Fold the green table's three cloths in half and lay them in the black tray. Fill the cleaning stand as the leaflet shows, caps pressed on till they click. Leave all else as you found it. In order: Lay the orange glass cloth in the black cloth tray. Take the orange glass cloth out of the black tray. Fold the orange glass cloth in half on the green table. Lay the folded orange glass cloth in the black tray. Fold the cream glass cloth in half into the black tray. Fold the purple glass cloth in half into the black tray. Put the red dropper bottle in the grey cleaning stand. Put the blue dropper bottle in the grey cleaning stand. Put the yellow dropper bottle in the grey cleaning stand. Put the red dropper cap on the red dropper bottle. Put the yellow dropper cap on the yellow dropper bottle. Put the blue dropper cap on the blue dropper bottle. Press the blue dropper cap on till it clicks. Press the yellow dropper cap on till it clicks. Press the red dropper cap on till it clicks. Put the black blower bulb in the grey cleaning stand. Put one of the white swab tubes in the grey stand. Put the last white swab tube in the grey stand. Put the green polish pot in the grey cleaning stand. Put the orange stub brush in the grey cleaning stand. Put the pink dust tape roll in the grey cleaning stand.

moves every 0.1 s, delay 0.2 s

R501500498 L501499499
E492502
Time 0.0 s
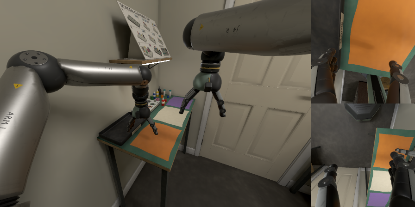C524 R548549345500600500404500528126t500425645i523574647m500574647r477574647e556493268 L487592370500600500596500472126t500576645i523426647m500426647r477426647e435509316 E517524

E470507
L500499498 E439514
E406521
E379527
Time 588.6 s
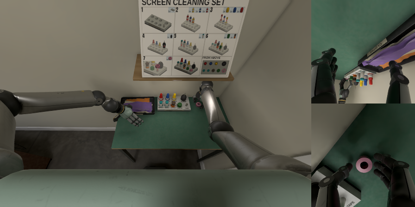C554 R595688386510599508574498433052t500464645i523534646m500534646r477534646e575613293 L467671348539589524447500585126t500575645i523426647m500426647r477426647e385566295 E500554

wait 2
Rt500504500i500497500m500497500r500497500
R501500499t500505500i500495500m500495500r500495500
Rt500505500
Rt500505500i500495500m500495500r500495500
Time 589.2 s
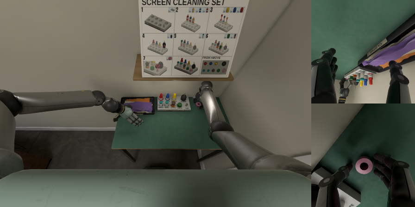C554 R595689386510599508574498433051t500465645i523534646m500534646r477534646e575613293 L467671348539589524447500585126t500575645i523426647m500426647r477426647e385566295 E500554

R500500499i500496500m500496500r500495500
Rt500501499i500499500m500500501r500499500
Rt500506499i500498500m500498500r500497500
Rt500510497i500496499m500495499r500494499
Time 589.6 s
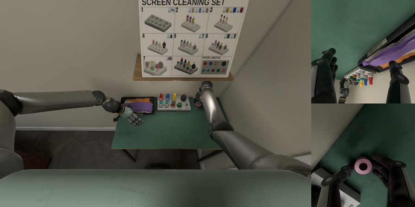C554 R595689386510599508574498433040t500470645i523528647m500528646r477531647e575613293 L467671348539589524447500585126t500575645i523426647m500426647r477426647e385566295 E500554

Rt500513497i500494499m500493499r500492499
Rt500510497m500493498
Rt500507499r500496500
Rt500504499i500499500m500494499r500501500
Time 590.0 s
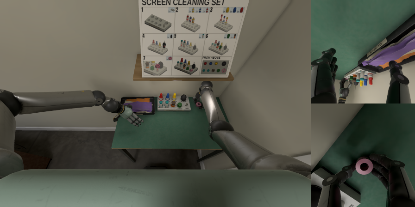C554 R595689386510599508574498433036t500475644i523524646m500529647r477527646e575613293 L467671348539589524447500585126t500575645i523426647m500426647r477426647e385566295 E500554

Rt500501500i500502500m500494499r500501500
Rt500501500m500495499r500502500
Rt500501500
Rt500501500i500502501m500496500r500503501
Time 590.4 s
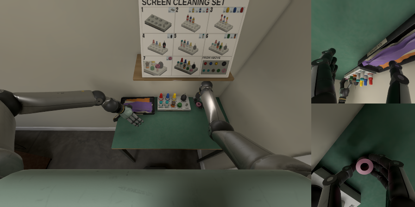C554 R595689386510599508574498433037t500475644i523523646m500530647r477525646e575613293 L467671348539589524447500585126t500575645i523426647m500426647r477426647e385566295 E500554

R500496498t500499500
R499491498
R498487499i500501500
R498485499499500499500m500497499
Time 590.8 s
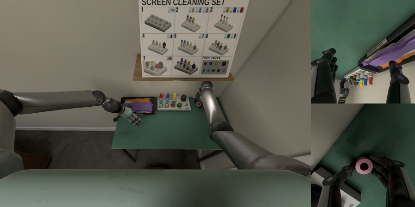C554 R595688386510599508574498433038t500473645i523525647m500529647r477527646e575613293 L467671348539589524447500585126t500575645i523426647m500426647r477426647e385566295 E500554

R498484497
R497483496
R494483495t500502500
R489480493
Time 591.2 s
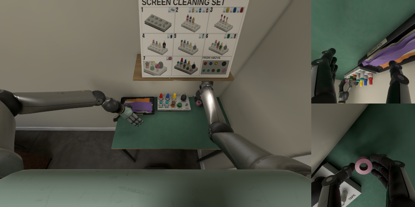C554 R594682385511599507574497433038t500472645i523526646m500528647r477528647e575614292 L467671348539589524447500585126t500575645i523426647m500426647r477426647e385566295 E500554

R484481492t500503500
R480484492
R477489492t500502500
R474492493
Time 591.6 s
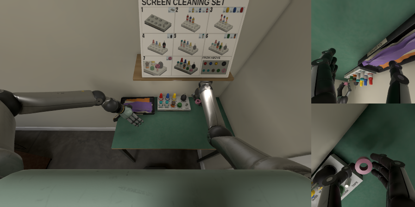C554 R588674383511599507574497433038t500473645i523526646m500528647r477528647e574617288 L467671348539589524447500585126t500575645i523426647m500426647r477426647e385566295 E500554

R473495494
R473498496t500501499m500498500
R476499498
R483500499
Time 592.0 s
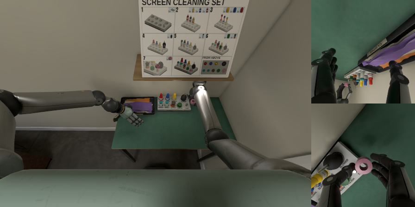C554 R576671380511599507574497433038t500473645i523526646m500528647r477528647e572620286 L467671348539589524447500585126t500575645i523426647m500426647r477426647e385566295 E500554

R489501500t500501500
R492502500m500497499
R494502499t500502500
R495503499
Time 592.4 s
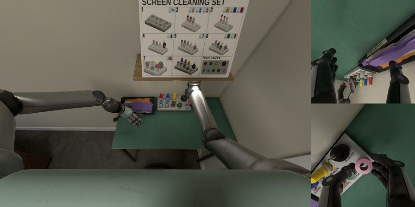C554 R569672380511599507574496433039t500472645i523526646m500529647r477528647e569620286 L467671348539589524447500585126t500575645i523426647m500426647r477426647e385566295 E500554

R496502499m500498500
R498500499
hold
Rt500501500
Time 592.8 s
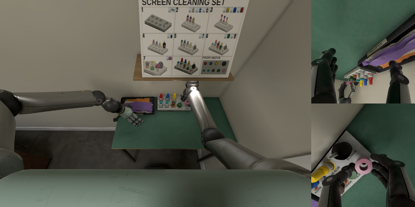C554 R567673380511599507574497433038t500472645i523526646m500528647r477528647e568620286 L467671348539589524447500585126t500575645i523426647m500426647r477426647e385566295 E500554

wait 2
R501500498
R502501497
R502502497
R501503498
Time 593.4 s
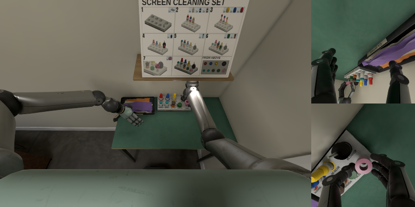C554 R567674380511599507574497433038t500472645i523526646m500528647r477528647e568620286 L467671348539589524447500585126t500575645i523426647m500426647r477426647e385566295 E500554

R501503499
R501502499
hold
hold
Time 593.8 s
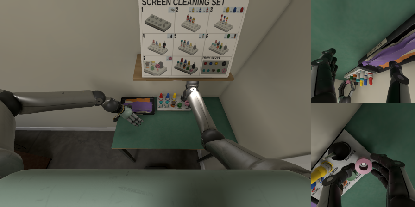C554 R567675380511599507574496433038t500472645i523526646m500528647r477528647e568620285 L467671348539589524447500585126t500575645i523426647m500426647r477426647e385566295 E500554

R500499499
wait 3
R501500499
R501502499
R500504499
R500504499
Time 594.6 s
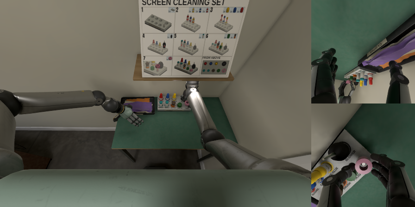C554 R567676380511599507574497433038t500472645i523526646m500528647r477528647e567620285 L467671348539589524447500585126t500575645i523426647m500426647r477426647e385566295 E500554

R501505499
R501506498
R500506498
R500505499
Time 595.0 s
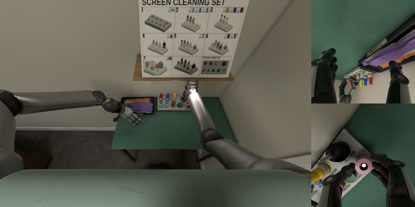C554 R567678380511599507574497433038t500472645i523526646m500528647r477528647e567620285 L467671348539589524447500585126t500575645i523426647m500426647r477426647e385566295 E500554

R501505499
R501504499
hold
hold
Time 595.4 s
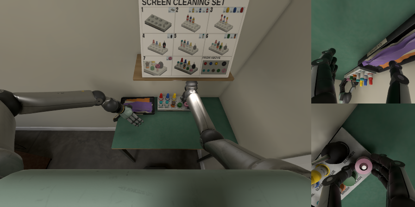C554 R567681380511599507574497433038t500472645i523526646m500528647r477528647e566620285 L467671348539589524447500585126t500575645i523426647m500426647r477426647e385566295 E500554

hold
R501500499
R501501499
hold
hold
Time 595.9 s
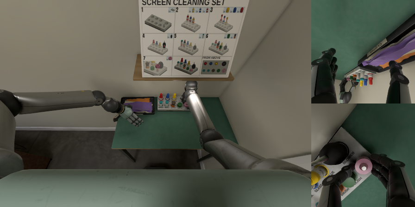C554 R567681380511599507574497433038t500472645i523526646m500528647r477528647e566620285 L467671348539589524447500585126t500575645i523426647m500426647r477426647e385566295 E500554

Rt500501500m500499500
Rt500499500m500499500
Ri500501500m500501500
Rm500501500r500501500
Rt500498500i500502500m500502500r500502500
Ri500502500m500502500r500503500
Rt500493500i500505500m500505500r500507500
Rt500491500i500505500m500504500r500509500
Rt500491500m500502500r500508500
Rr500504500
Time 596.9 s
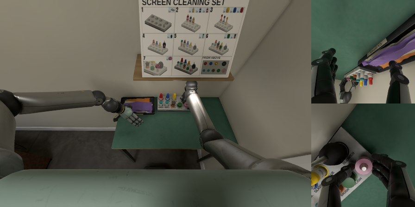C554 R567682380511599507574497433045t500469645i523530647m500532647r477531646e566620286 L467671348539589524447500585126t500575645i523426647m500426647r477426647e385566295 E500554

R500500499t500495499r500499500
Rr500497500
Rt500497500
Rt500499500m500499499r500499500
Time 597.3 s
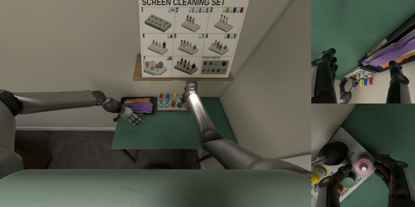C554 R567682380511599507574497433052t500463645i523532646m500533647r477536646e566620285 L467671348539589524447500585126t500575645i523426647m500426647r477426647e385566295 E500554

Rt500506500i500497500m500496499r500497500
R501497499t500512499i500495500m500494499r500495500
R501493499t500516498i500493499m500493499r500493499
R501488499t500499500i500503500m500503500r500499500
R500483498501500500500t500495501
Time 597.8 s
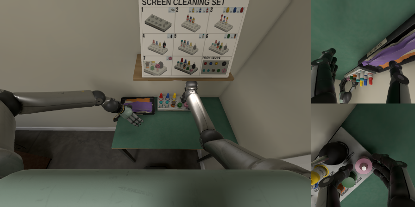C554 R567681380511599507574497433043t500468644i523529647m500529646r477533646e566620285 L467671348539589524447500585126t500575645i523426647m500426647r477426647e385566295 E500554

R501484498502500500500t500492502m500505501r500503501
R501492498t500496501i500502500
Rm500501500
hold
